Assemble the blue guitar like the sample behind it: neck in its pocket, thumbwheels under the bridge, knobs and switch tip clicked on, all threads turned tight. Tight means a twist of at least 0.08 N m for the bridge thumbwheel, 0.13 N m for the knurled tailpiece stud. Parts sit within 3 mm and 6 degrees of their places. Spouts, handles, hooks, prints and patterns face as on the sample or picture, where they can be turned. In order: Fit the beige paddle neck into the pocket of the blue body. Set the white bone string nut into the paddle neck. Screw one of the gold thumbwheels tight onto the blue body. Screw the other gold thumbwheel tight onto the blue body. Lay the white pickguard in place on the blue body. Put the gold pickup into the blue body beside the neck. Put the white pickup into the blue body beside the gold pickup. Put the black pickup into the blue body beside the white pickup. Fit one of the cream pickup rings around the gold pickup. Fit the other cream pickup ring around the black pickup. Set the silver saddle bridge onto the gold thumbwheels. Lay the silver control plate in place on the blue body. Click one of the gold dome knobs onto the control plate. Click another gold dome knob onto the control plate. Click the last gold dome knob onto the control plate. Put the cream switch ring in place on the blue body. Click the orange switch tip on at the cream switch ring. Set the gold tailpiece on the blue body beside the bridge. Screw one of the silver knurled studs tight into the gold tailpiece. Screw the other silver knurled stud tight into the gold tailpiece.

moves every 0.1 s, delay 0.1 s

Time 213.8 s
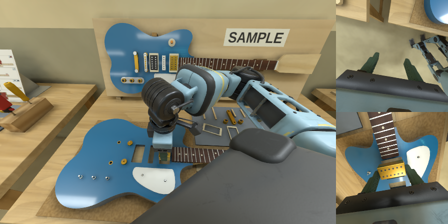C545 R497593298500600500496500400069e564552337 L386572227500600500600500493069e379541155 E468545

hold
hold
hold
R500506501
R500512501
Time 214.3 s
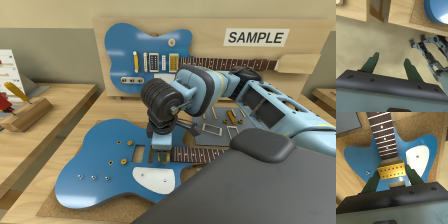C545 R497594298500600500496500400069e563553337 L386572227500600500600500493069e379541155 E468545

R501515501
R501516500
R500514500
R500511500
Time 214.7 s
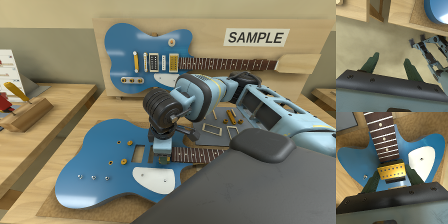C545 R497600298500600500496500400069e564556337 L386572227500600500600500493069e379541155 E468545

R500510500
R500509500
R500505500
hold
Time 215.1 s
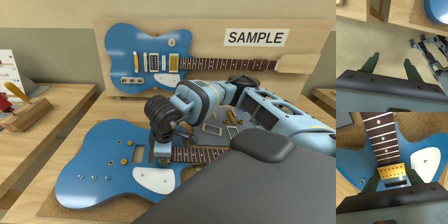C545 R497604298500600500496500400069e565559336 L386572227500600500600500493069e379541155 E468545

R500500500499500500500
hold
hold
R500501500500500500510
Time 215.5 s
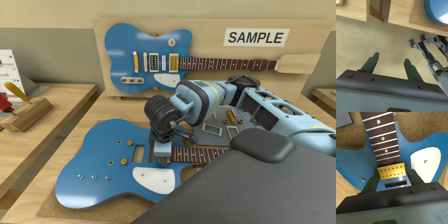C545 R497604298500600500496500400069e565559336 L386572227500600500600500493069e379541155 E468545

R500501500500500500507
hold
hold
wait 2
R500492500
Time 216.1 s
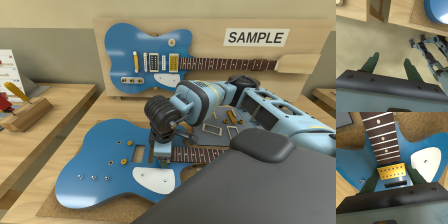C545 R497604298500600500496500400076e565559336 L386572227500600500600500493069e379541155 E468545

R501483500
R503474502
R508470506500501500503
R520477514
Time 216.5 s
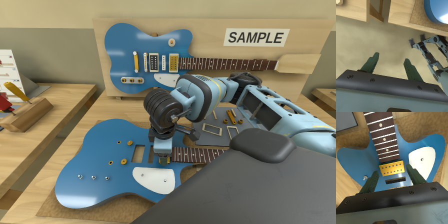C545 R498598299500600500495500400076e565556337 L386572227500600500600500493069e379541155 E468545

R532489521500501500500e542490495
R543497528500502500500e559493489
R550501532500503499500e567495482
R553503533500503499500
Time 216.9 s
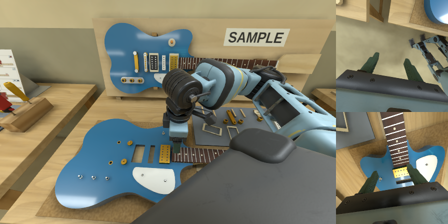C545 R511591308499600500493500400079e583551335 L386572227500600500600500493069e379541155 E468545

R552502533500503500500
R553501531500503500500
R555502529500502499500
R556502526501502499500
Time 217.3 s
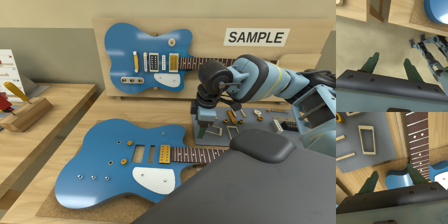C545 R534592322500600499489499401079e611549322 L386572226500600500600500493069e379541155 E468545

R557502522501503500500
R559502518500503500500
R560501514500503499500
R561501511500503499500e528489452
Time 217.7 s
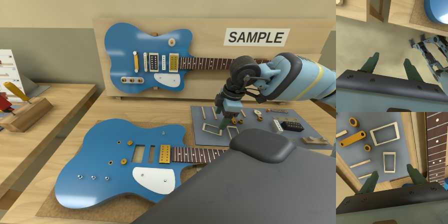C545 R559593333499600500485500401079e631544302 L386572227500600500600500493069e379541155 E468545

R561502508500503500500
R561502505500502500500
R562502502500502499500
R562501501500503499500e510495462
